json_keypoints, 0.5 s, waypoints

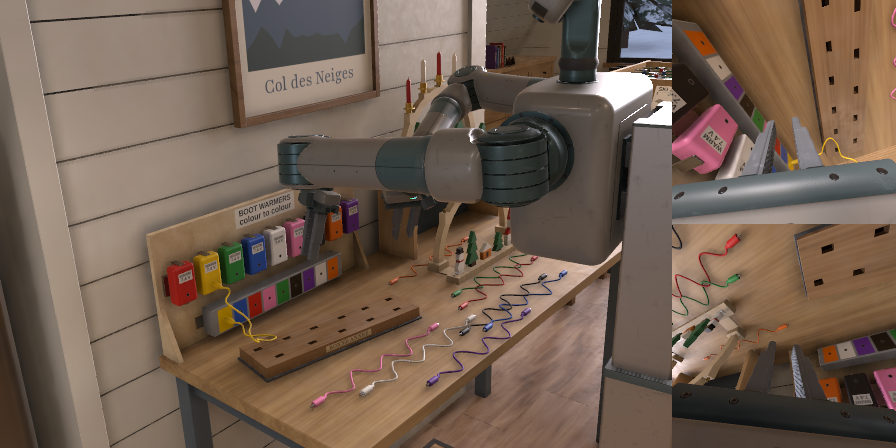R 528 -187 191, 37 -34 -87, 68 74 0, 26. L 689 -3 167, 11 23 -97, -91 42 0, 26. Base. Camera -322 1226 784, 57 -76 -32, -81 -59 -5
{"right": {"points": [484.3, -146.5, 294.6, 512.7, -204.4, 190.8, 544.0, -170.2, 190.6]}, "left": {"points": [676.3, -31.4, 283.1, 667.9, 6.3, 167.2, 710.1, -13.0, 167.1]}, "base": [0.0, 0.0, 0.000]}

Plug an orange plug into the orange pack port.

{"right": {"points": [481.4, -151.5, 294.6, 510.3, -208.5, 190.4, 541.5, -174.2, 190.6]}, "left": {"points": [674.1, -36.5, 284.1, 666.1, 2.2, 168.4, 708.3, -17.1, 168.3]}, "base": [-13.1, -97.6, -0.199]}
